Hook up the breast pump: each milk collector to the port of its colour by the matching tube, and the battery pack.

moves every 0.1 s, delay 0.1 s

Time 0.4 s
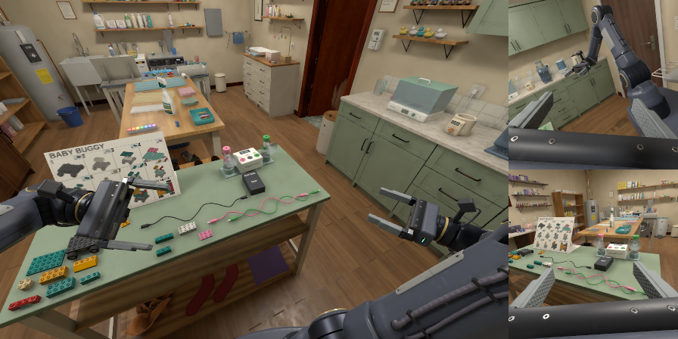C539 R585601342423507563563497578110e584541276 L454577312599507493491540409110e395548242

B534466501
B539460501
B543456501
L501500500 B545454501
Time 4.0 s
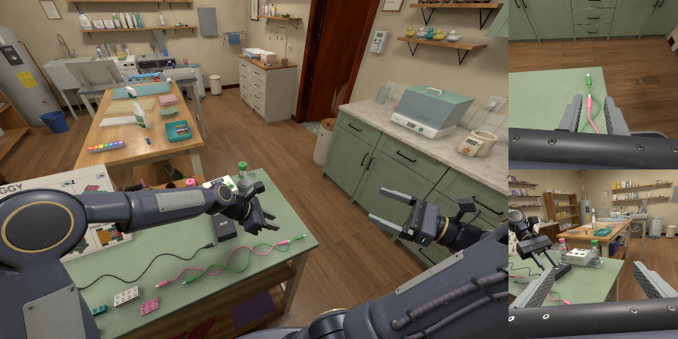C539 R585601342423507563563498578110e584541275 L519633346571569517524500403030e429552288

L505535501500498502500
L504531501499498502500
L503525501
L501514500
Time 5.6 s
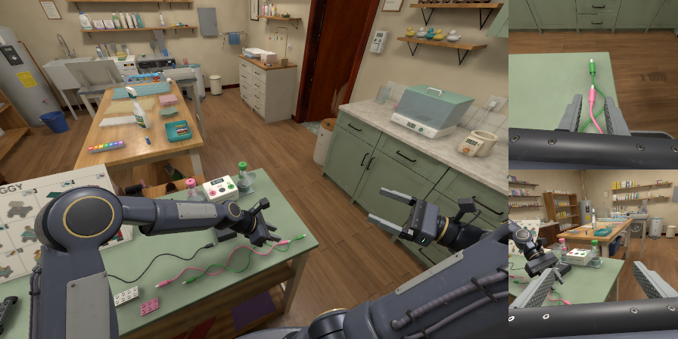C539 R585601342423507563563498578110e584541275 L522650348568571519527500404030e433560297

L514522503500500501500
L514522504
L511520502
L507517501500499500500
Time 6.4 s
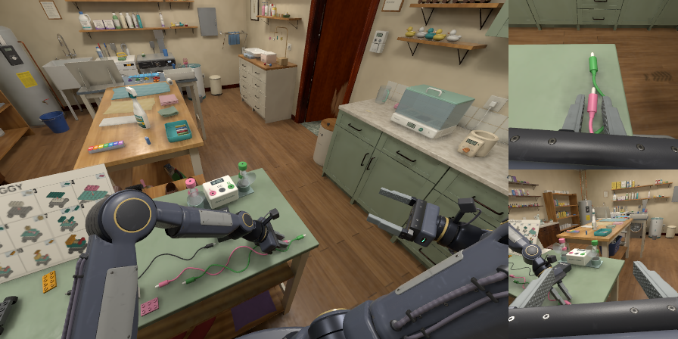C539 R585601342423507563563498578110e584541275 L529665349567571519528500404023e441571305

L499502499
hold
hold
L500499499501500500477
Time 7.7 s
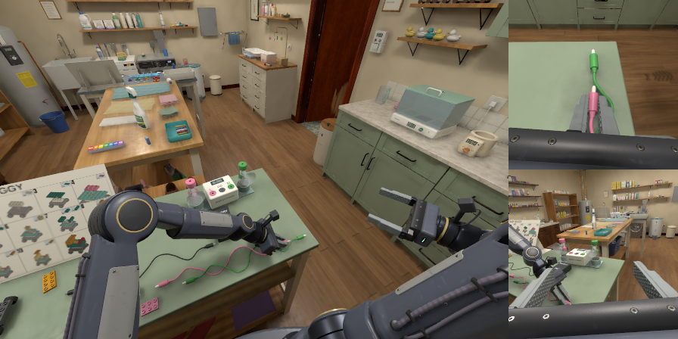C539 R585601342423507563563498578110e584541275 L529666350567571520528500404012e441572306

L483462510
L477459514502501502500
L470462519509504509500e497473478
L464467523516508516500e505471476
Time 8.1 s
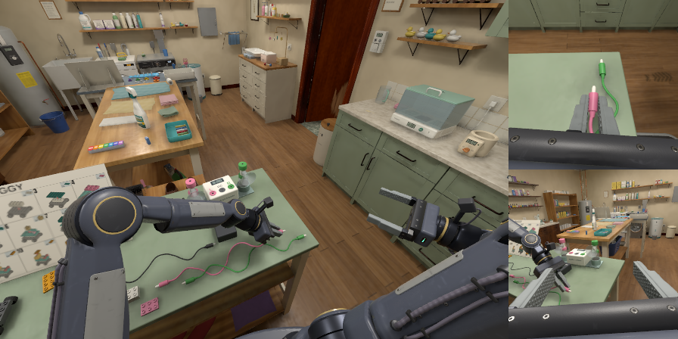C539 R585601342423507563563498578110e584541275 L523653354567572520528501404012e438563300

L460473525520511522500e514472476
L458478526521512526500e518476478
L456483528520513528500
L454486529519514530500
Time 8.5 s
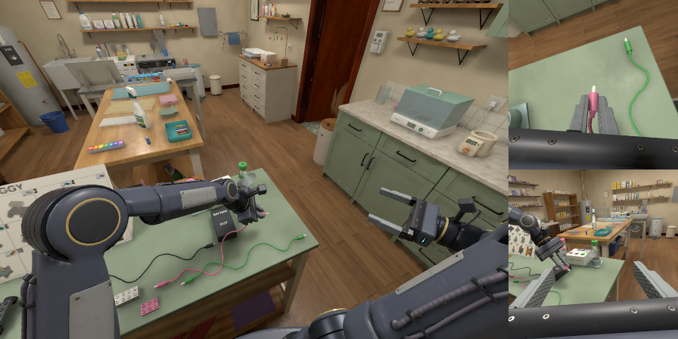C539 R585601342423507563563498578110e584541275 L506641365547582533509533406012e442552290

L452490529517514531500
L453493528514514532500
L454496528511515533500
L455498527510515534500
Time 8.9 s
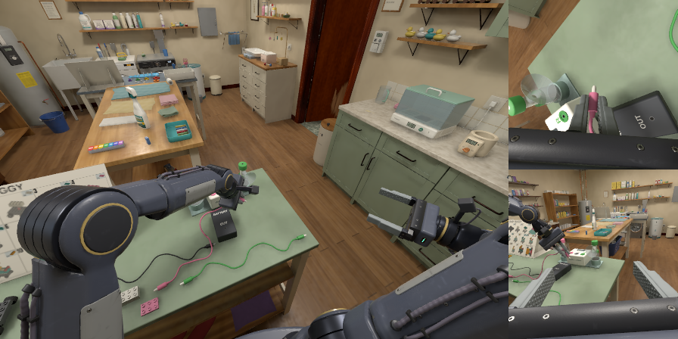C539 R585601342423507563563498578110e584541275 L486636377518587547470550419012e449549286

L456500525508514535500
L459501523505514535500
L464503521502513535500
L468505518501512533500
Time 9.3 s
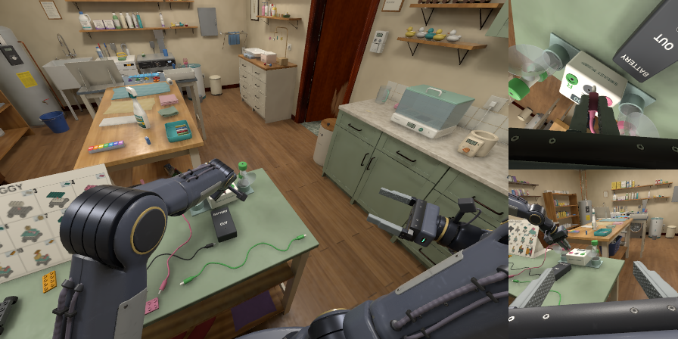C539 R585601342423507563563498578110e584541275 L468636389486582555432533434012e458552289

L475505514500509526500
L481505509499506519500
L489503504499503510500
L496501501500501504500
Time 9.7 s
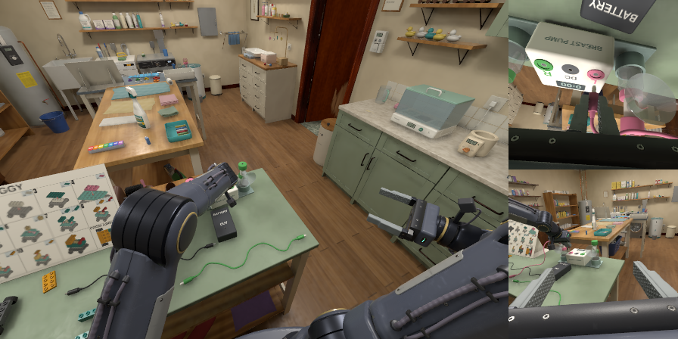C539 R585601342423507563563498578110e584541275 L457638395463572558417503444012e467558293

hold
hold
hold
hold
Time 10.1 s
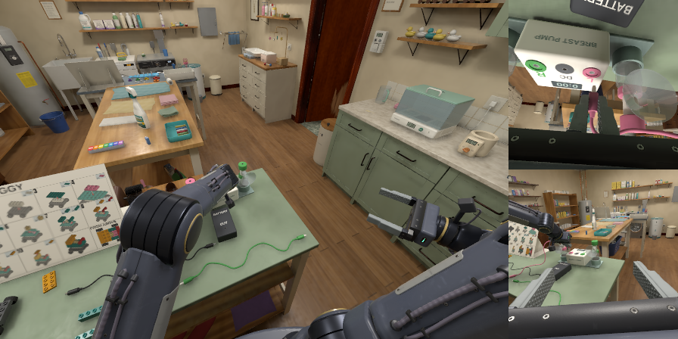C539 R585601342423507563563498578110e584541275 L456638396461571559416499445012e468559293

hold
hold
hold
hold
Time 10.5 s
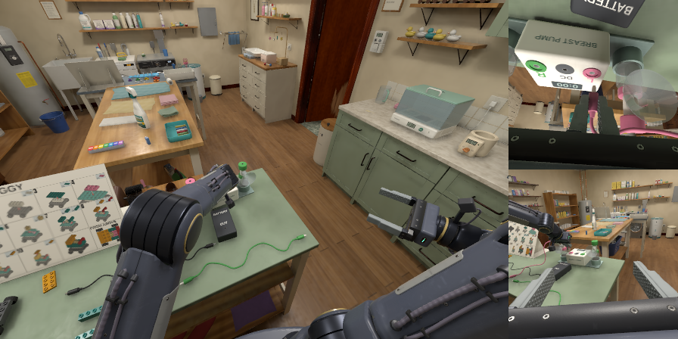C539 R585601342423507563563498578110e584541275 L456638396461571559416500445012e468559293

hold
hold
hold
hold
L500500498
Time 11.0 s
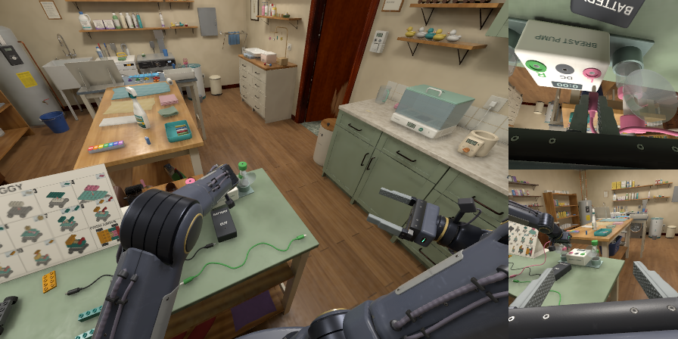C539 R585601342423507563563498578110e584541275 L456638396461571559416500445012e468559293

L500502499
L501503499501500500500
L501504499502500500500
L502504499
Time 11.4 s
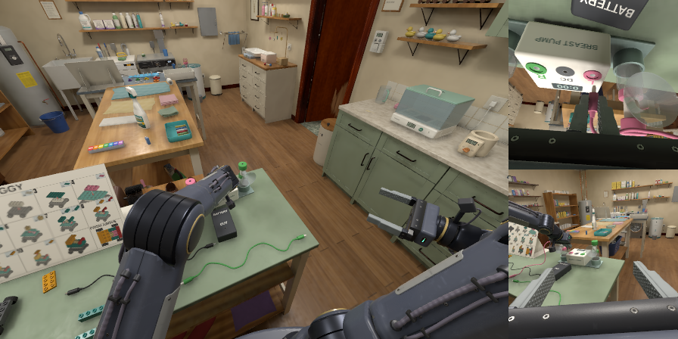C539 R585601342423507563563498578110e584541275 L456639396461571559416500445012e469559293

L501505499501501501500
L501504499
L500504499501500500500
L500504499
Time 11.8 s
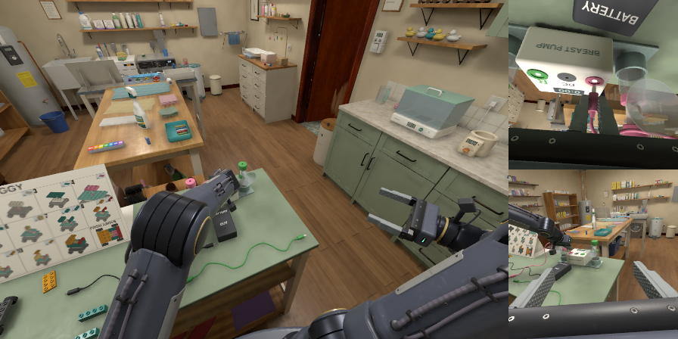C539 R585601342423507563563498578110e584541275 L457642396461569561416500446012e471561294

L499505498
L499504498
L500504499
L500504499
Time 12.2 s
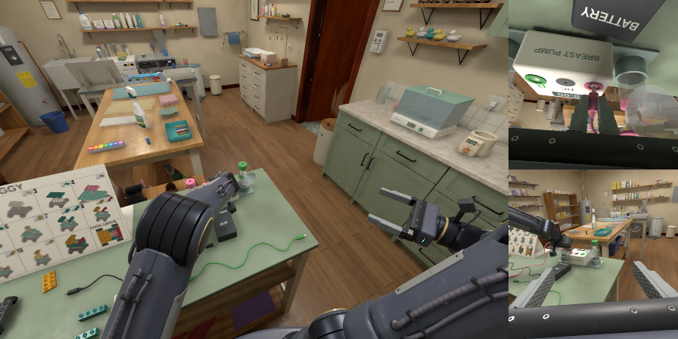C539 R585601342423507563563498578110e584541275 L457644396461569561416501446012e472562294

L500505498
L500506498500500500500
L500507498
L500507498
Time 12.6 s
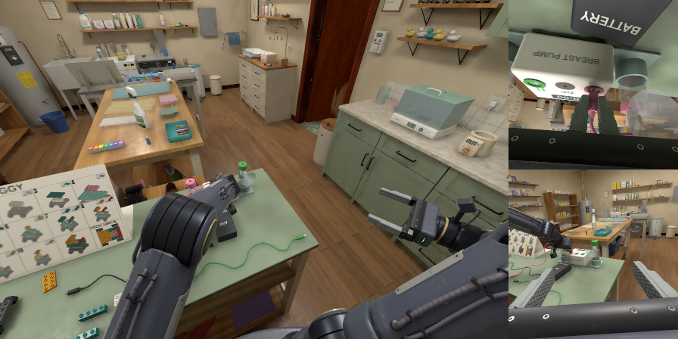C539 R585601342423507563563498578110e584541276 L457645396461568561416501445012e473563295

L500508498
L500510499
L500511499e496505505
L500511499
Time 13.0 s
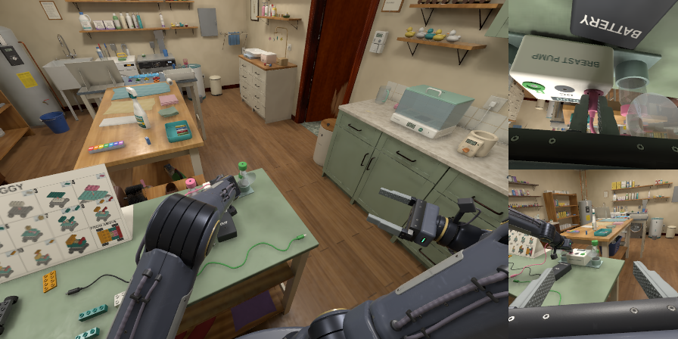C539 R585602342423507563563498578110e584541276 L457647397460568562416500445012e474564295

L500509498
hold
L500506498
L500504498
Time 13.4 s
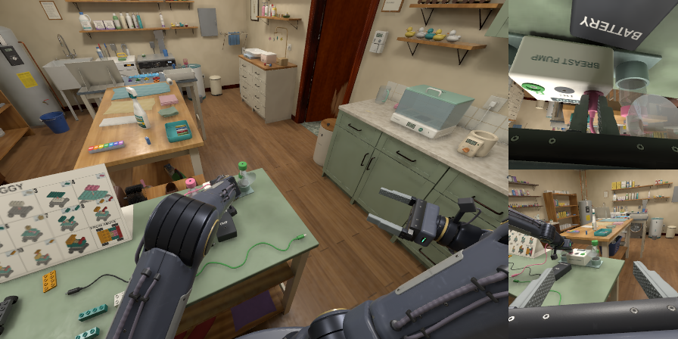C539 R585601342423507563563498578110e584541276 L457647397460568562416501445012e473564296

L500502498
L500500498
L500498498
hold
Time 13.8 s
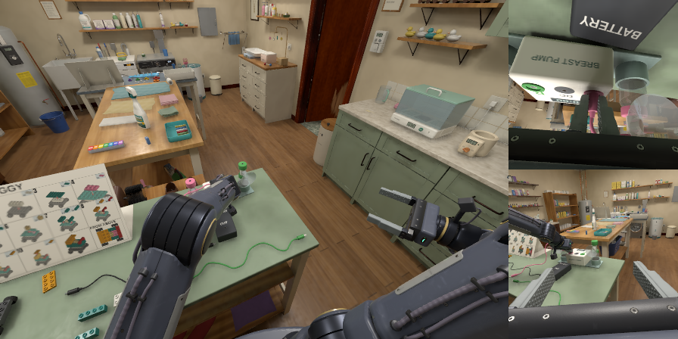C539 R585601342423507563563498578110e584541275 L457647396460569561416500445012e473563295

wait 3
L500499498
L500500498500500500518
hold
hold
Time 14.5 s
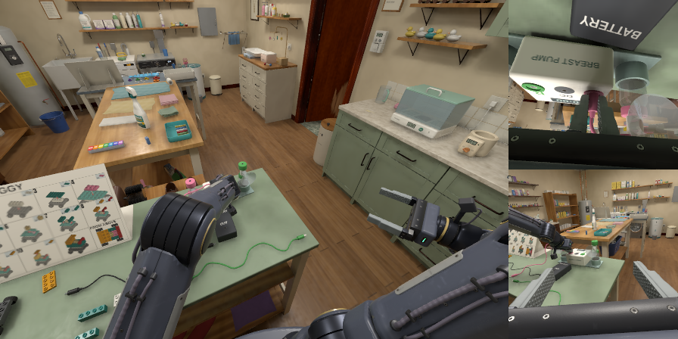C539 R585601342423507563563498578110e584541275 L457647396461569561416500445012e472563295

hold
L500498498
L504492491
L509485484
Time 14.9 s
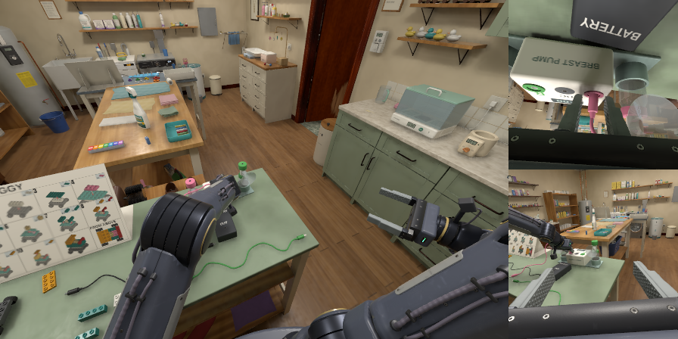C539 R585601342423507563563498578110e584541275 L457646395461569561416500445030e472563295

L511475481
L510468481
L508459482
L504455480498500500500
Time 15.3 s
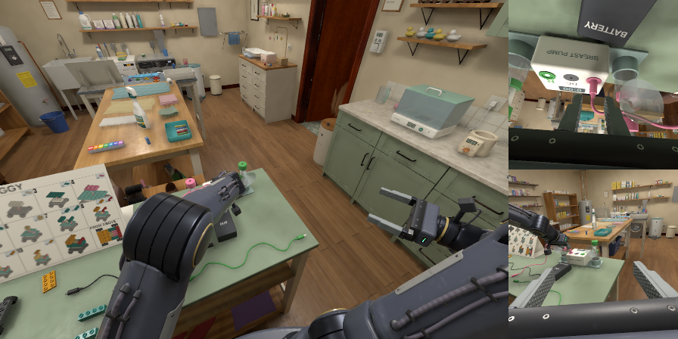C539 R585601342423507563563498578110e583541275 L462635388461569561416500446030e473555287

L492467472490502500500
L481483463480503499500
L475494458473505498500
L475500456470507498500
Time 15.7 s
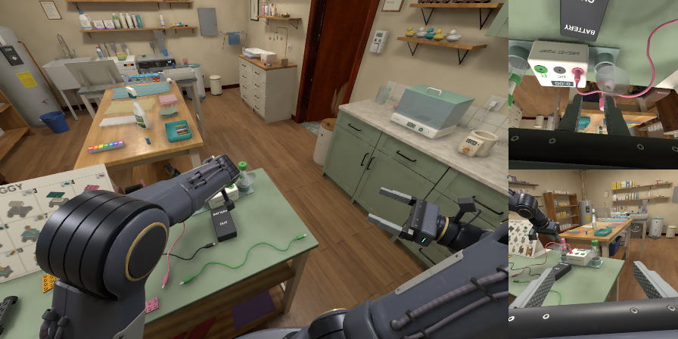C539 R585601342423507563563498578110e584541276 L458623376463580548414491449030e462545279

L474503453468508496500
L474506451468508495500
L472510450469508493500
L472514449469509491500
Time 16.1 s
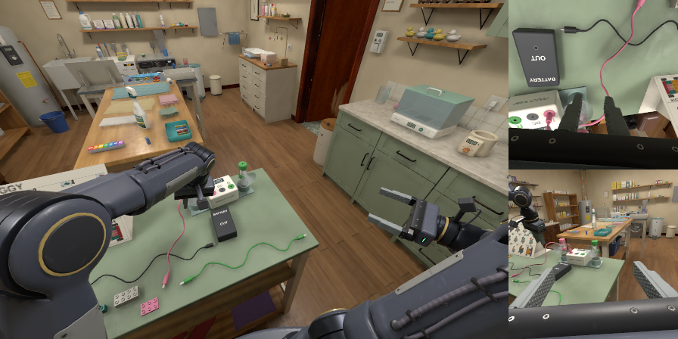C539 R585601342423507563563498578110e584541275 L448625356472595512408477468030e447542278

L473518450470509490500
L475523452470509489500
L478528457471508487500
L480533461473508486500
